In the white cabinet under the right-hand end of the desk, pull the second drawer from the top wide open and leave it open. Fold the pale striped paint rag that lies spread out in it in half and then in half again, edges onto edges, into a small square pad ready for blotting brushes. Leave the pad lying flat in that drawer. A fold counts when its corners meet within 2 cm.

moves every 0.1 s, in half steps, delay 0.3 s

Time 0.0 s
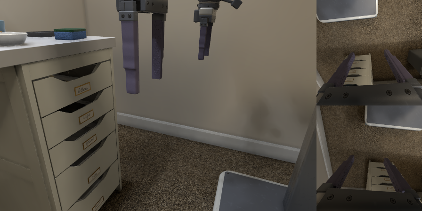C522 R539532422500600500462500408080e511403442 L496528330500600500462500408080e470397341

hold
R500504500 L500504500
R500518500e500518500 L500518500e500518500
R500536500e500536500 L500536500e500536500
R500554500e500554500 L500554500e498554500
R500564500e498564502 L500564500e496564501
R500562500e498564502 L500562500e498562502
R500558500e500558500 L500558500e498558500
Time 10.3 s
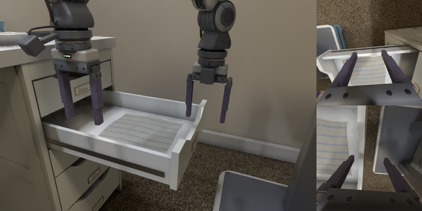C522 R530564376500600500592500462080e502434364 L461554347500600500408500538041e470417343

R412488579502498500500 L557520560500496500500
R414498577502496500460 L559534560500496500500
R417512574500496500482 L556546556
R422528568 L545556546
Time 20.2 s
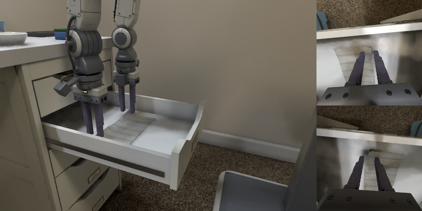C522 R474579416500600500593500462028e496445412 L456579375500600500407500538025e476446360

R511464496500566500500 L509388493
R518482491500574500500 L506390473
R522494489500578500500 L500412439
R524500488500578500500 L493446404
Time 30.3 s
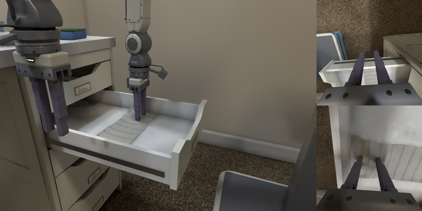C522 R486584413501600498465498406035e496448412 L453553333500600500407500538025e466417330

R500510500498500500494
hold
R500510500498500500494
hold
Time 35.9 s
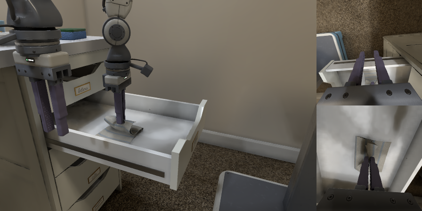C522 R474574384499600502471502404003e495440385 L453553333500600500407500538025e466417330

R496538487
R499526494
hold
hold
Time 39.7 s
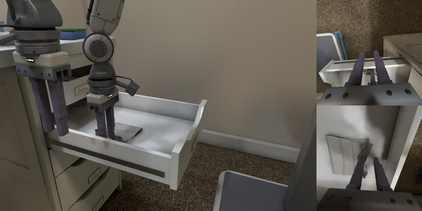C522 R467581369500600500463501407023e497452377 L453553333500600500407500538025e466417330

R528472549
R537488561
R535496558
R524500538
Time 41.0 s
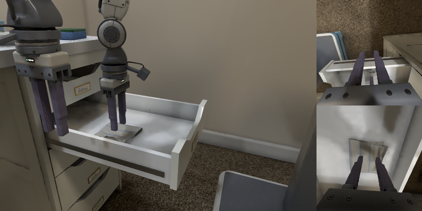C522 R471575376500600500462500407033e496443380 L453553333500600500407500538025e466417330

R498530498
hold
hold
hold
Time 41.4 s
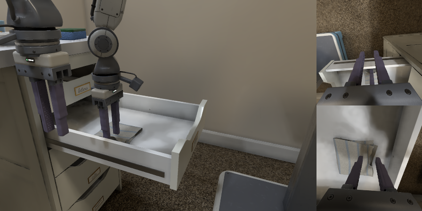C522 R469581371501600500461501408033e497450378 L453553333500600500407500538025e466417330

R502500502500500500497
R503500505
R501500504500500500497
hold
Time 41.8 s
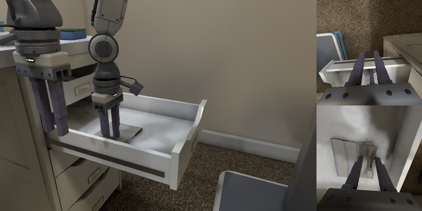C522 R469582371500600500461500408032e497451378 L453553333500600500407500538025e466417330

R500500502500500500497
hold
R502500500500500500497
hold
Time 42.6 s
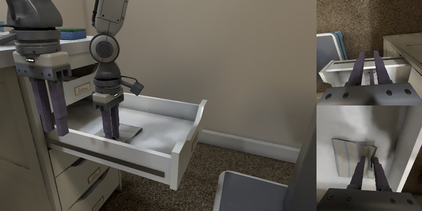C522 R469582372500600500461500408019e497451378 L453553333500600500407500538025e466417330

R500500500500500500497
hold
R500500500500500500497
hold
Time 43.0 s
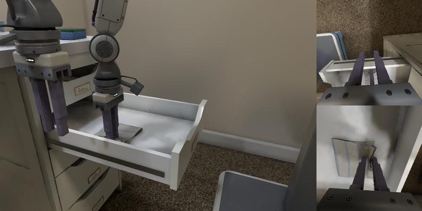C522 R469582372500600500461500408013e497451378 L453553333500600500407500538025e466417330

R500500500500500500497
hold
R500500500500500500497
hold
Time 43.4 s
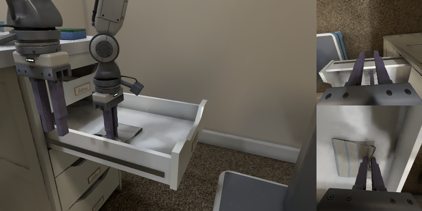C522 R469582372500600500461500408003e497451378 L453553333500600500407500538025e466417330

hold
R503478505500500500506
R508458511
R513436520500498500500
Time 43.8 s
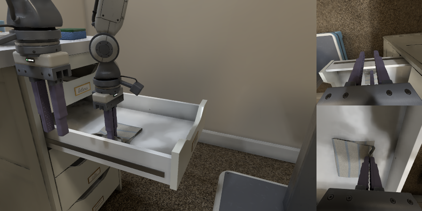C522 R469582372500600500461500408002e497451378 L453553333500600500407500538025e466417330

R518428529
R524428540500496500500
R528434551500496500500
R532450562
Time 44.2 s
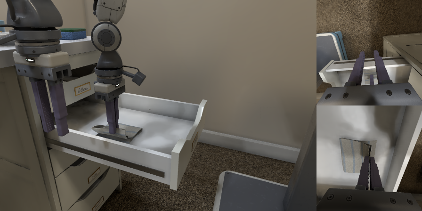C522 R471573375500600500462500408003e496440380 L453553333500600500407500538025e466417330

R532464564500496500500
R525482549
R513496522
R495512481
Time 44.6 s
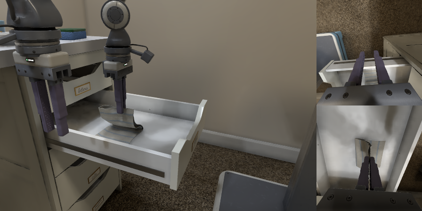C522 R476563385500600500464500407003e496429387 L453553333500600500407500538025e466417330

R482526450
R474542437
R475554441
R481562454
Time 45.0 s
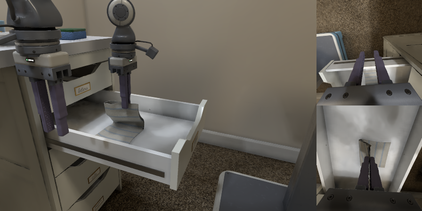C522 R477564384500600500465500406003e496430387 L453553333500600500407500538025e466417330

R487562466
R491544480
hold
R498506498500500500500
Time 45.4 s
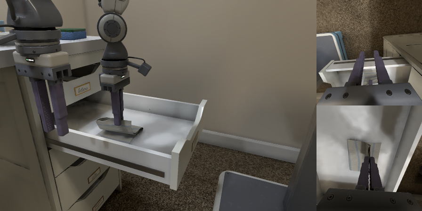C522 R473574376500600500465500406003e496441380 L453553333500600500407500538025e466417330

hold
hold
hold
R504468513500502500500
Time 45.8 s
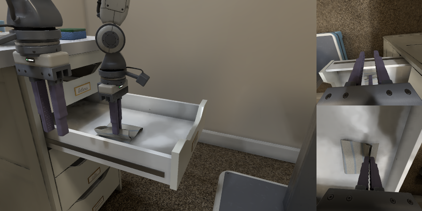C522 R472577375500600500465500406003e496444379 L453553333500600500407500538025e466417330

R510436528500504500500
R516420549500506500500
R526428567500506500500
R533448584500506500500
R538468591500506500500
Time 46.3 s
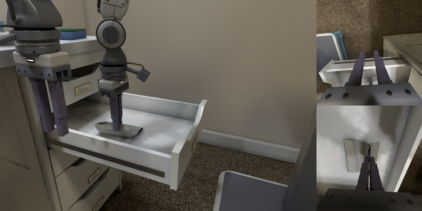C522 R473571377500600500463500407003e496435382 L453553333500600500407500538025e466417330

R530488576
R519500546
R500504502
R487508469
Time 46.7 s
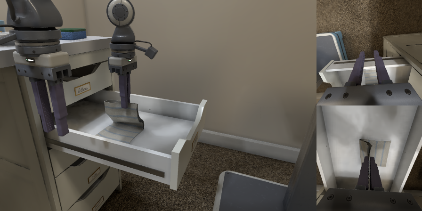C522 R479562392500600500460500408003e496427394 L453553333500600500407500538025e466417330

R476512446
R472520437
R472534435
R474546437
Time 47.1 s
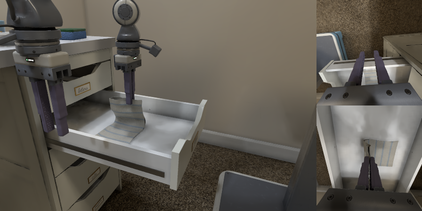C522 R479563392500600500460500408003e496428392 L453553333500600500407500538025e466417330

R480562446
R483568457
R490552474500500500500
hold
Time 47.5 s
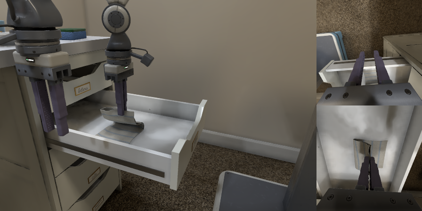C522 R474569381500600500460500408003e496437383 L453553333500600500407500538025e466417330

hold
hold
hold
R499506496
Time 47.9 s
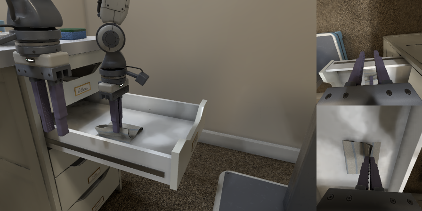C522 R472577376500600500460500408003e496444381 L453553333500600500407500538025e466417330

R496514489
R496520485
R496520487
R497514491
hold
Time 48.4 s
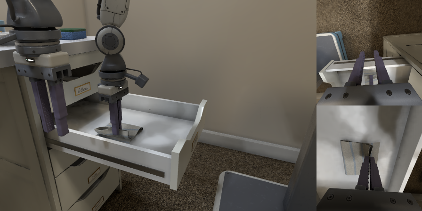C522 R472579375500600500460500408003e496446380 L453553333500600500407500538025e466417330

hold
hold
R500500500500500500527
hold
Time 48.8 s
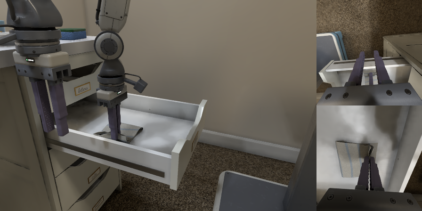C522 R471581374500600500460500408003e496448379 L453553333500600500407500538025e466417330

hold
hold
hold
hold
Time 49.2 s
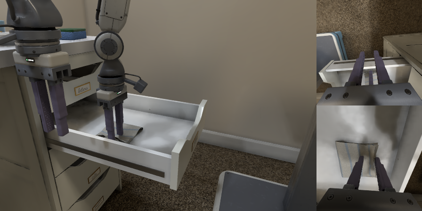C522 R471581374500600500460500408030e496448379 L453553333500600500407500538025e466417330

R496500489500498500500
R490500476500496500500
R487500466
R487502467
R492510476
R494518489
hold
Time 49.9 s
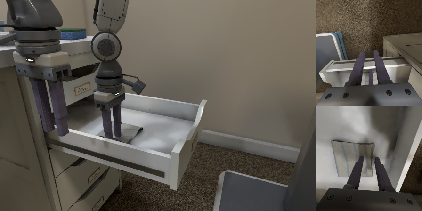C522 R470581370500600500461500408030e497450376 L453553333500600500407500538025e466417330

R500508500
hold
R500500500
R500478500
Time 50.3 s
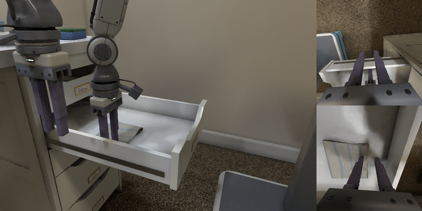C522 R469583368500600500461501408030e498452375 L453553333500600500407500538025e466417330

R502452502
R508434515
R517432533
R527446547
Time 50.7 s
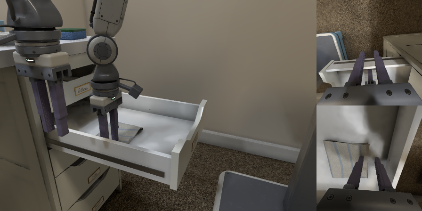C522 R469580368500600500461500408030e497449375 L453553333500600500407500538025e466417330

R526462549
R521480536
hold
hold
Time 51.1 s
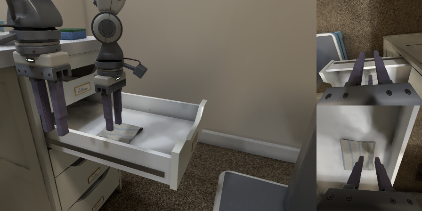C522 R473570374500600500461500408030e496437379 L453553333500600500407500538025e466417330

hold
hold
R509472510500500500540 L500500500500500500540
R519444519500500500540 L500500500500500500540
R528416529500500500539 L500500500500500500540
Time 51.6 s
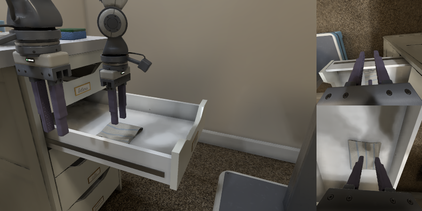C522 R474569377500600500461500408030e496435381 L453553333500600500407500538025e466417330

R533406532 L500500500500500500516
R532410529
R528424527
R519454517
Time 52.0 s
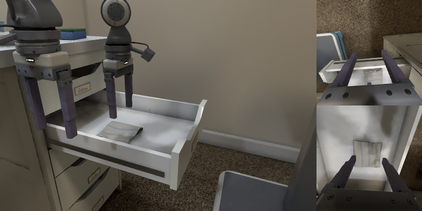C522 R477559380500600500461500408080e498423384 L453553333500600500407500538080e466417330

R509478508
hold
hold
hold
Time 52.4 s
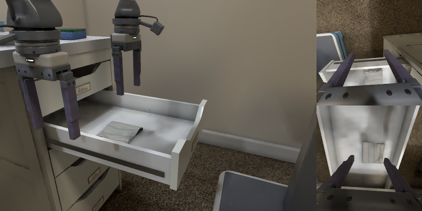C522 R481547384500600500461500408080e501412387 L453553333500600500407500538080e466417330

hold
hold
hold
hold
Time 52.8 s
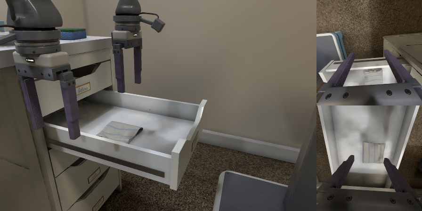C522 R481547384500600500461500408080e501412387 L453553333500600500407500538080e466417330

hold
hold
hold
hold
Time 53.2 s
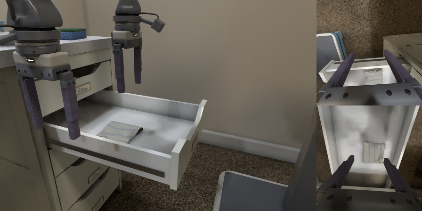C522 R481547384500600500461500408080e501412387 L453553333500600500407500538080e466417330

done
